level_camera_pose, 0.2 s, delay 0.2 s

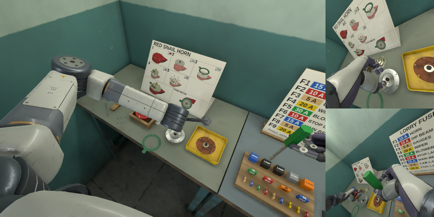R 374 383 219, -83 31 46, 48 0 88, 11, tips 15 29 124, 15 65 125, 7 45 63, -10 43 56, -22 42 51. L 63 558 392, 0 100 0, -11 0 -99, 27, tips 16 -26 124, 24 -68 125, 6 -68 125, -10 -40 66, -22 -39 60. Base. Head 24 48. Camera 645, 0 74 67, 100 0 0
R594596305417531546548500588011t500500500i500500500m500500500r500500500l500500500 L516639348500600500489500401027t500500500i500500500m500500500r500500500l500500500 B500500500 E500500

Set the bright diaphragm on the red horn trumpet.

R594596305417531546548500588000t501511497i502488496 L515643349500600500489500401027m500499500 E499500
